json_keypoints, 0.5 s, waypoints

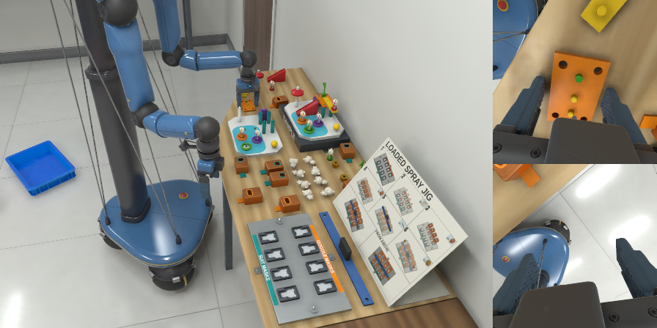R 387 -402 903, 0 0 -100, -5 -100 0, 94. L 399 243 812, 0 0 -100, 92 40 0, 69. Base. Camera 680 -1437 1894, -13 75 -64, 98 18 1
{"right": {"points": [387.2, -402.3, 1022.9, 390.5, -345.5, 902.8, 384.3, -459.3, 903.0]}, "left": {"points": [398.6, 243.7, 932.4, 439.5, 261.1, 812.4, 357.9, 225.2, 812.4]}, "base": [0.0, 0.0, 0.000]}

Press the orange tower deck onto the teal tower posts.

{"right": {"points": [387.3, -402.3, 1022.9, 390.6, -345.5, 902.8, 384.4, -459.3, 903.0]}, "left": {"points": [398.8, 244.1, 934.3, 428.6, 256.6, 814.3, 369.2, 230.5, 814.3]}}
